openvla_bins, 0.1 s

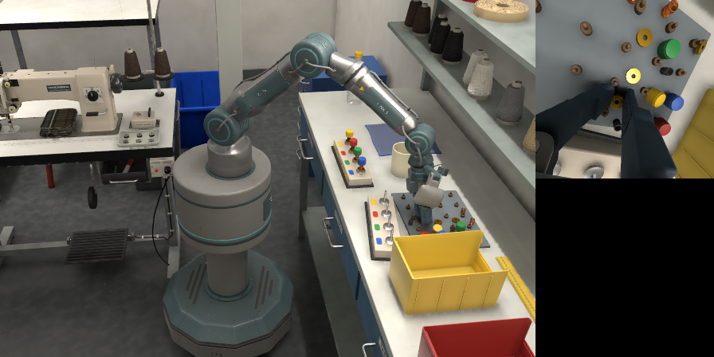R 461 119 1613, 17 91 38, 13 36 -92, 18. Camera 1025, 0 -83 -56

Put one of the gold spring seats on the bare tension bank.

128 128 128 128 125 127 60
